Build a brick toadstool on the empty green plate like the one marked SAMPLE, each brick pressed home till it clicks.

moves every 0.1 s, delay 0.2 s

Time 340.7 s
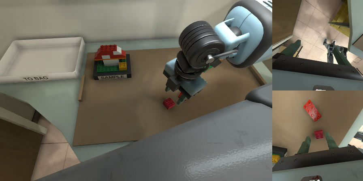C558 R532600304501600501555500416050e608535311 L393583248501600499594499534110e365525177 E480558

hold
R500500501500501500500
hold
R500500500
R500501500
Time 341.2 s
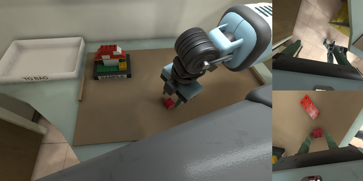C558 R531602303500600500554500416050e606535312 L393583248501600499594499534110e364525177 E480558

R500511500
R500521500
R500522500
R500515501
R501508500
hold
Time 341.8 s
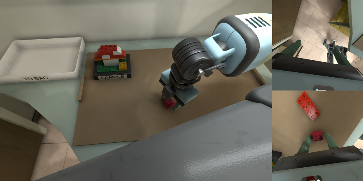C558 R531608303500600500554500416050e605539312 L393583248501600499594499534110e364525176 E480558

hold
R499499500500500500460
R499499500500500500460
R500500500500500500460
R500500500500500500469
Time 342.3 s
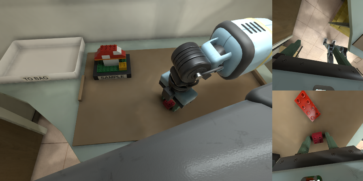C558 R531610303500600500554500416044e605540312 L393583248501600500594499534110e364525177 E480558

R500499500
R501491501
R503482503
R508473509
R514467516e518483488
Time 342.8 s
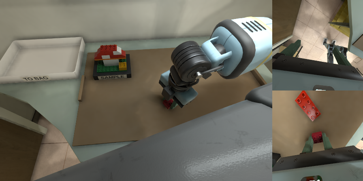C558 R531609303500600500554500416030e605539312 L393583248501600499594499534110e365525176 E480558

R524468526e526485481
R531473535500499500500e530492477
R535480541e527497477
R537486542500499500500e522501480
R537489543e518502482
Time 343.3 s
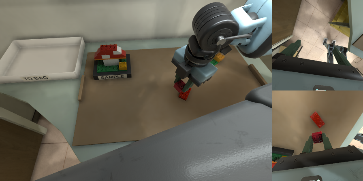C558 R540593314500600500554500416030e617533304 L394583248501600500594499534110e365525176 E480558

R538492542e513502486
R538493542e509501490
R538493543501499499500e505500494
R538494544e502500498
R537497542e499500501
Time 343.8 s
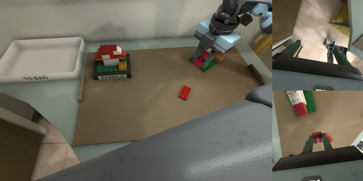C558 R560588336499600500555500416030e625533295 L393583248501600500594499534110e364525176 E480558

R532501537500499500500e497500503
R527505531
R517509521
R509511512
R504508505
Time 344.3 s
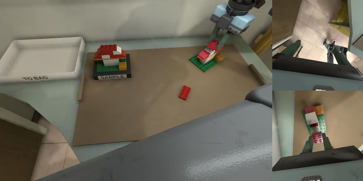C558 R579587357499600499556500417030e625533295 L393583248501600499594499534110e364525176 E480558

hold
hold
R499500500
hold
hold
R502502501
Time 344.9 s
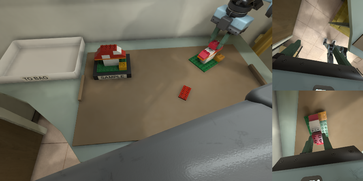C558 R581590360500600500556500417030e624534296 L393583248501600499594499534110e365525176 E480558

R503504503
R503506503
R501506502
R501503500
R501501499
R500500500
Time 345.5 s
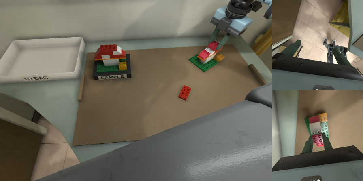C558 R582592361500600500556500417030e624535296 L393583248501600499594499534110e365525176 E480558

R499501501
R500501501
R500502500
R501507500
R501512500
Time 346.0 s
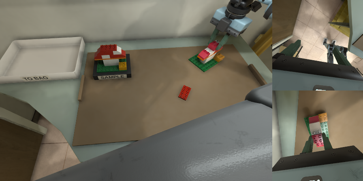C558 R582592361500600500556500417030e624535297 L394583248501600500594499534110e365525177 E480558

R501513500
R500512500500500500500
R500505500
R501498500
R500496500
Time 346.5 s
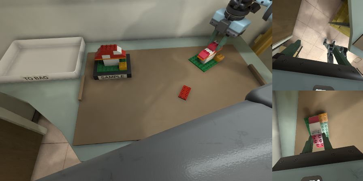C558 R583593361500600500556500417030e624535297 L394583248501600500594499534110e365525177 E480558

hold
hold
R500499500
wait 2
R500502500
R500503500500500500512
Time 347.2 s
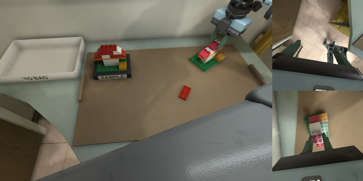C558 R583592361500600500556500417030e624535296 L393583248501600499594499534110e365525176 E480558

R500503500
hold
hold
R500499500
R501491499500501500500
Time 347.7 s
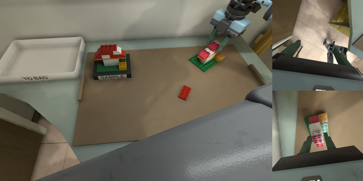C558 R583593361500600500556500417042e624535296 L393583248501600499594499534110e365525176 E480558

R502483497500503500500
R508478487500506500500
R516478475500508500508
R523486464500510500500
R528497457499512500500
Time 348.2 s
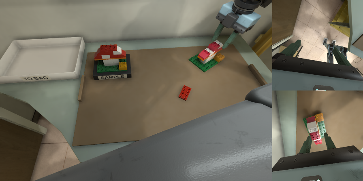C558 R585585357500600500551500414042e626534294 L394583248501600499594499534110e365525176 E480558

R530505454499513500500
R530509454500513500500
R530512454500512500500e520514449
R529513454499512500500e516517448 Le500502501
R529513454499513500500e512518447
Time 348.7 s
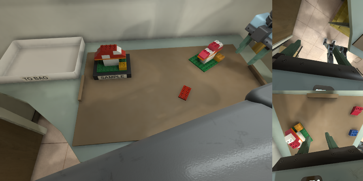C558 R600585334500600501531501405050e640539272 L393583248501600499594499534110e365525176 E480558

R529513455500512500500
R530516455499512500500
R529516456499512500500e500513443
R524517462499511500500
R519517470500509500500
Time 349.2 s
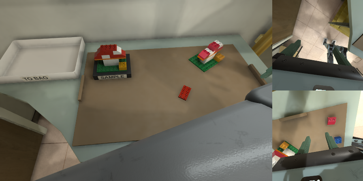C558 R615593309500600500508500400050e646547242 L394583248501600500594499534110e364526176 E480558

R513516480500507500500
R508514489500505500500
R503508496e498504496
R501503499
R500500500
